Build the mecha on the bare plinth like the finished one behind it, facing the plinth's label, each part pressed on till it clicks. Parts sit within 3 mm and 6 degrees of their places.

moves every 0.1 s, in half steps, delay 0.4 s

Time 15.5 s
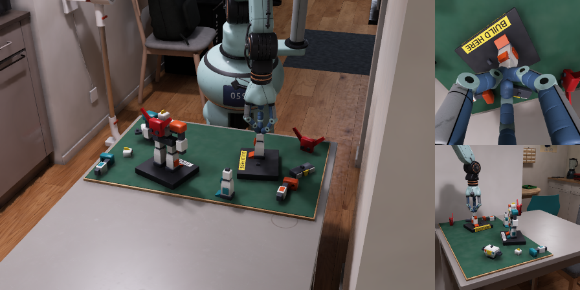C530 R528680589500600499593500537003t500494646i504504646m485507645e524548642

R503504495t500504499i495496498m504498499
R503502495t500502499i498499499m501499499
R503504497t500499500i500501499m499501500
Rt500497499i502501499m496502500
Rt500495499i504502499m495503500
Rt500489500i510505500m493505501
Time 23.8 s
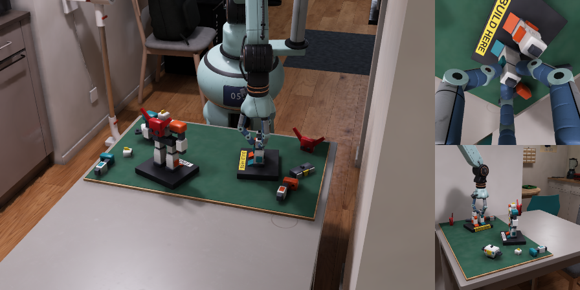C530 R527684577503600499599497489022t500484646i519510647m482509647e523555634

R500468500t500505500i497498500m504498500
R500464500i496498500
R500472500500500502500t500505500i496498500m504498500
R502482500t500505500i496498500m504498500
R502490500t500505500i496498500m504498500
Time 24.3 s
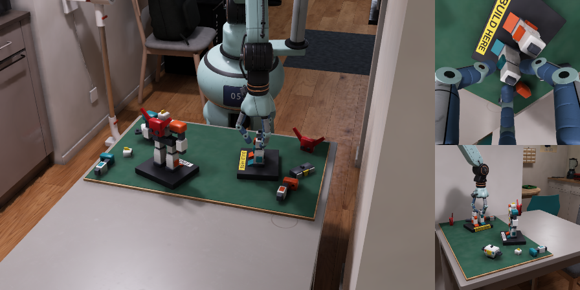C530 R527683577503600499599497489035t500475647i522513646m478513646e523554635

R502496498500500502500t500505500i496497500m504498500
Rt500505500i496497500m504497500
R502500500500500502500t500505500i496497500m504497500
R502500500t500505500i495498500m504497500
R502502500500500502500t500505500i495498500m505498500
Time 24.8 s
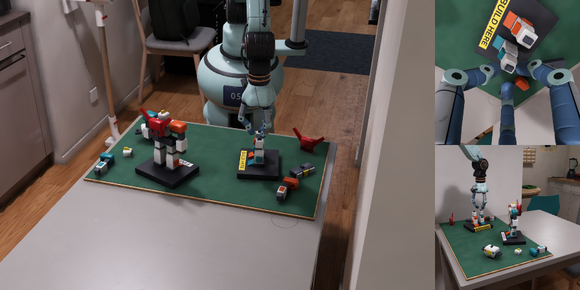C530 R527675577502600499599498489023t500482647i518511647m482510647e523551639

R502502500t500505500i495498500m505498500
R502502500t500505500i495497500m505498500
R502502500t500504500i495497500m505497500
R500504500i495497500m505497500
R500508500t500504498i495497497m505497497
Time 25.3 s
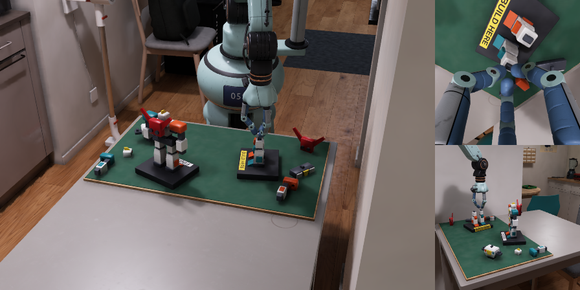C530 R527675576501600499599499489009t500489647i512507647m488507647e524551638

R500514500t500506497i494496496m506496496
R500520500
R500524500i494496497m506496497
R500526502t500509496i490493494m509494494
R500532502502500502500t500508497i491494495m509494495
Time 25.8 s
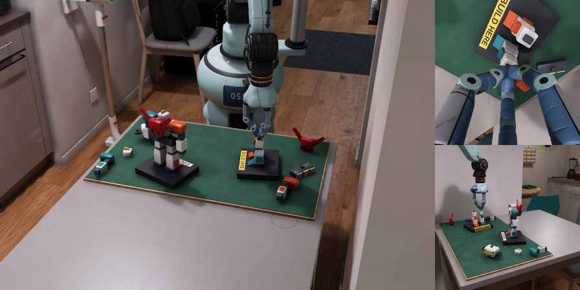C530 R527676576500600499599500489000t500493648i507505648m493505648e524552638

R500534500t500507497
R502534500i491493495
hold
hold
R502508500t500504498i492494495m507494496
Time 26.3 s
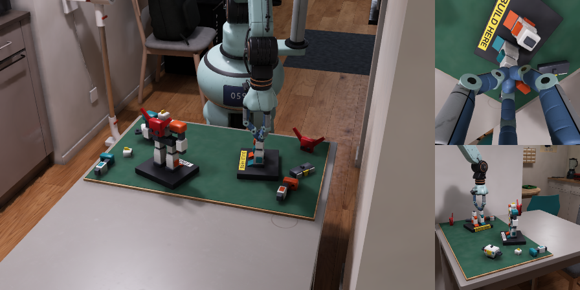C530 R527679576500600499599500489000t500496646i507506647m493506647e524553636

R504486499t500499499i496496497m503496497
R514470497500496500500t500484500i511504499m489504499
R526464497500490500500t500473500i522511500m478511500
R548490494500478500500
R571518487500464500500
R579536485500454500500t500495500
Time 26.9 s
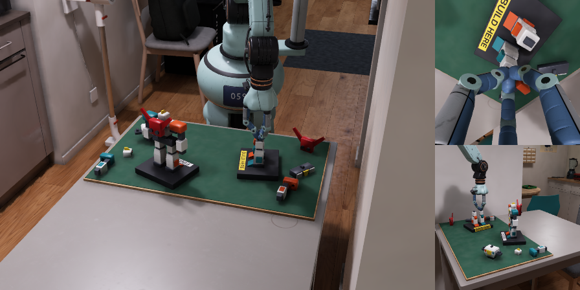C530 R528678576500600500599500489000t500494647i507505647m494505647e524553637

R579544485500448500500
R571548487500450498500
R561552491500454498500
R545552492500462500500
R532552495500470500500
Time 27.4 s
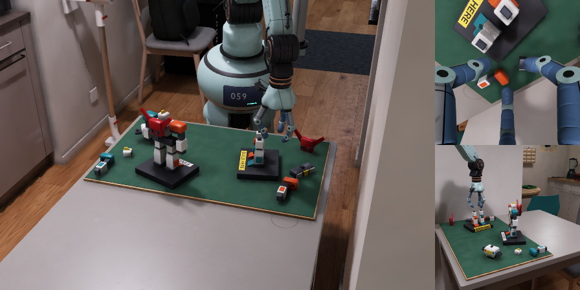C530 R542678574499600500599501515048t500468647i528516647m472516647e531555636

R518544496498480498500
R508534500498488498500
R502518502500494500500
R500506500
hold
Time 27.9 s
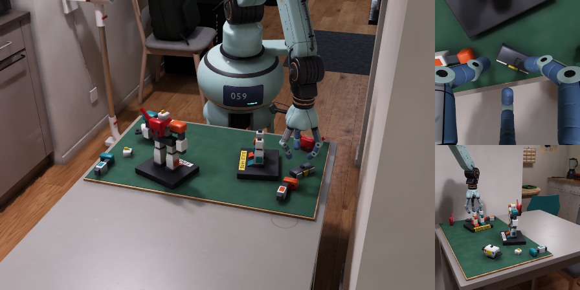C530 R557691571499600500585500552049t500467647i528516647m472516647e539565628

hold
R498510500
R498522500
R498530500
R498534500
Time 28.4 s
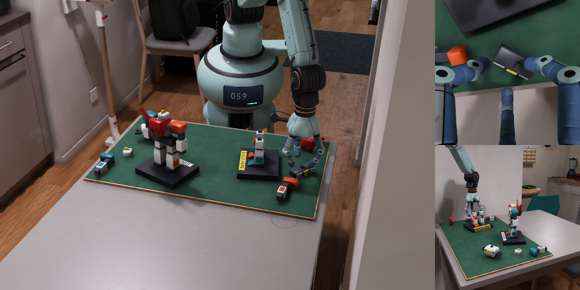C530 R558696571500600500582500557049t500467647i528516647m472516647e540568626

R500530498
R500526500
R500518500
R500510500t500505500i495497500m505497500
hold
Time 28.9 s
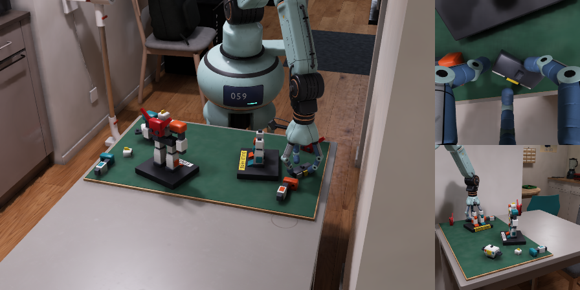C530 R557702571500600500582500557049t500467647i528516647m472516647e541572624

Rt500505500i495497500m505497500
Rt500505500i495497500m505497500
Rt500506500i499500500m501500500
Rt500503499i496498498m504498498
Rt500505497i491495496m509495496
